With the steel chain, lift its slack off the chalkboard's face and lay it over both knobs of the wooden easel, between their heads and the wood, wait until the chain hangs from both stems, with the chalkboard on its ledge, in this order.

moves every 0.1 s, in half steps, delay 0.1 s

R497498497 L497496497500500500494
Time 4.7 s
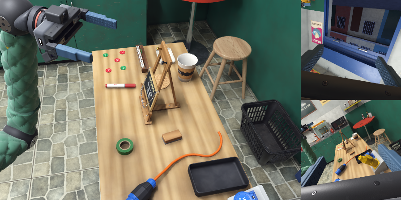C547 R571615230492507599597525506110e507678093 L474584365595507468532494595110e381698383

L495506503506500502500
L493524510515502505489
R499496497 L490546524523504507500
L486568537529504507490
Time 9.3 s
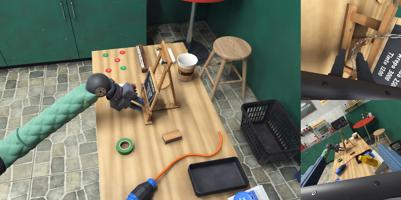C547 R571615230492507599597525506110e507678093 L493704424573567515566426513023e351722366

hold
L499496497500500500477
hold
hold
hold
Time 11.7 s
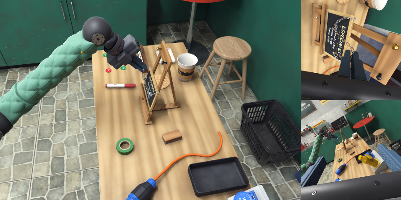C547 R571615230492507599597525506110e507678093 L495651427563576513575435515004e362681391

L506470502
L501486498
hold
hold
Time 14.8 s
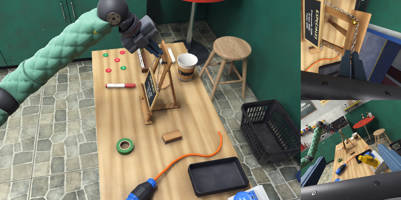C547 R571615230492507599597525506110e507678093 L507636422563577513575436515004e371667396

L513498487
L514500494
L515500500
L513500506
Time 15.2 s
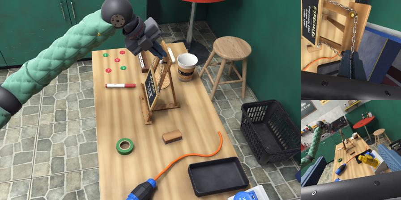C547 R571615230492507599597525506110e507678093 L511637421563577513575436515004e374667396

L506498514
L498498518
L491498520e511508497
L487500521e509510497
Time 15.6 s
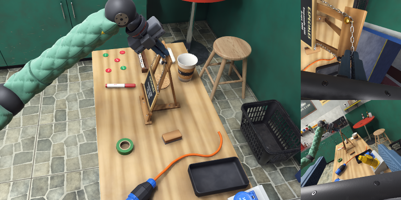C547 R571615230492507599597525506110e507678093 L511638425563577513575436515004e375667396

L489500513e507506498
hold
hold
hold
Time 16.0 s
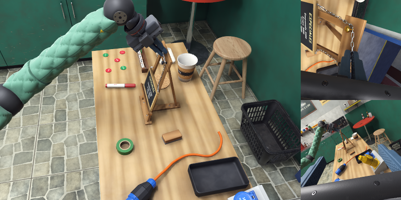C547 R571615230492507599597525506110e507678093 L510638427563577513575436515004e374667396

hold
L497496497500500500514
L497496497500500500511
hold
hold
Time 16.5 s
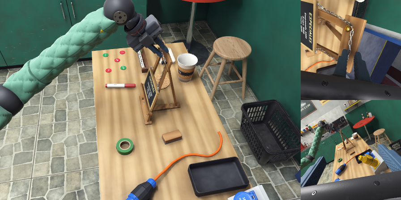C547 R571615230492507599597525506110e507678093 L510638427563577513575436515015e374667396

L494492498
L487488496
L475478494500500500509
L461468490
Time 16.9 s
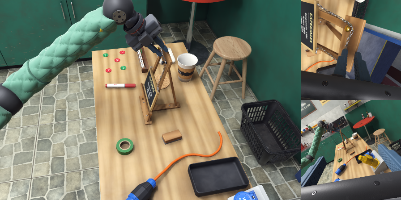C547 R571615230492507599597525506110e507678093 L509637427563577513575436515015e372666396

L447456487500500500535e478490503
L435444486e476490503
L430438484500500500525e476488503
L430438484e480488502
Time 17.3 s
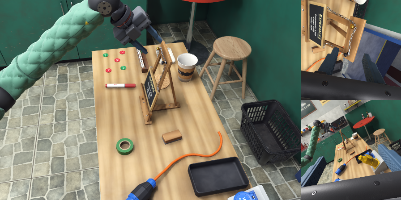C547 R571615230492507599597525506110e507678093 L497627425563576513575436515060e365663397

L442446485e489488503
L459458489
L475472492
hold
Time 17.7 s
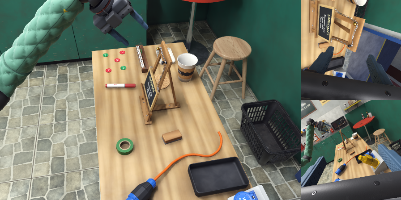C547 R571615230492507599597525506110e507678093 L487617423563576513575435515070e363662397

hold
L497496497
hold
L497496497
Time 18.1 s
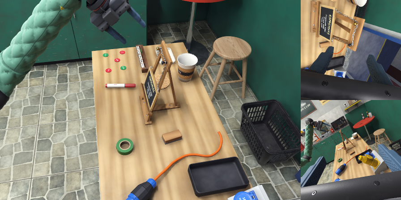C547 R571615230492507599597525506110e507678093 L486617422563577513575436515070e363662397

hold
hold
hold
hold
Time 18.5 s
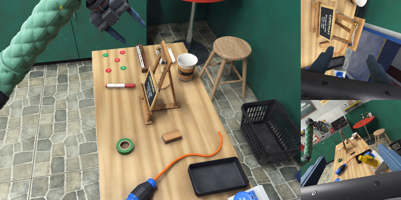C547 R571615230492507599597525506110e507678093 L486617422563577513575436515070e363662397

hold
hold
hold
hold
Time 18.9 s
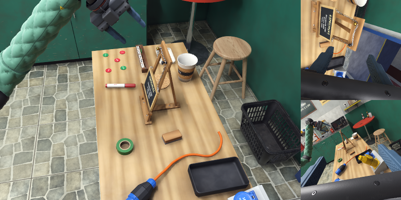C547 R571615230492507599597525506110e507678093 L486617423563577513575436515070e363662397

done
